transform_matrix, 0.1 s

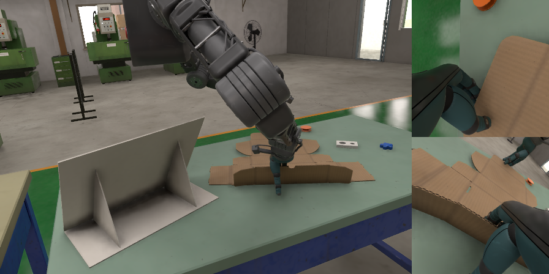R 321 -170 18, 1 -4 -100, 30 95 -4, 96, tips 15 -12 123, 21 106 124, 4 107 125, -13 107 121. L 444 263 32, -50 -21 -84, -50 -72 48, 22, tips 15 -30 125, 21 -68 126, 4 -66 126, -12 -57 118. Base. Camera -20 -1008 521, 13 93 -35, 98 -16 -7
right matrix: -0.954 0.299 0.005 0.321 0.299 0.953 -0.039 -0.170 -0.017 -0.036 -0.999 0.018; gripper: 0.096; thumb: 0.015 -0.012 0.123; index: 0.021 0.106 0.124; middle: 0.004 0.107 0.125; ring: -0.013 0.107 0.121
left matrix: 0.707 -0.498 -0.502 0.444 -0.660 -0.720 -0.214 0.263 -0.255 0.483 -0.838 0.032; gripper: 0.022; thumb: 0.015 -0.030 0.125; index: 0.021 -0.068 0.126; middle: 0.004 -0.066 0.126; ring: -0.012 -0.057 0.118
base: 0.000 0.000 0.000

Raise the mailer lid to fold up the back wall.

right matrix: -0.953 0.303 -0.023 0.317 0.304 0.948 -0.095 -0.175 -0.007 -0.098 -0.995 0.006; middle: 0.001 0.106 0.127; ring: -0.013 0.107 0.122
left matrix: 0.703 -0.505 -0.500 0.443 -0.668 -0.711 -0.220 0.263 -0.245 0.489 -0.837 0.032; gripper: 0.007; thumb: 0.015 -0.029 0.125; index: 0.021 -0.062 0.125; middle: 0.004 -0.056 0.122; ring: -0.013 -0.072 0.123
